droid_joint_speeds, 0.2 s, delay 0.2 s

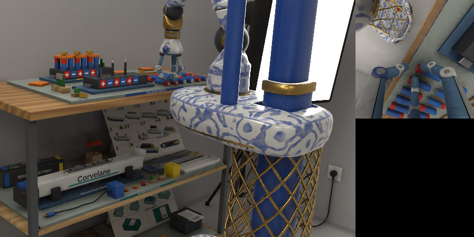R joints -27 13 -37 134 13 36 -21, 368 -43 908, -1 -1 -100, 100 1 -1, 30, tips 0 -23 146, 20 11 146, -20 12 146. Torso joints 520. Base. Camera -840 1216 1186, 66 -71 -24, -73 -69 5

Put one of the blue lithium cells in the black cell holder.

[-0.01, 0.07, -0.01, 0.01, 0.11, -0.06, -0.09, 0.83, 0.000, 0.017, 0.000, -0.017, -0.009, 0.003, 0.017, -0.007, 0.003, 0.000, 0.000, 0.000, 0.00]
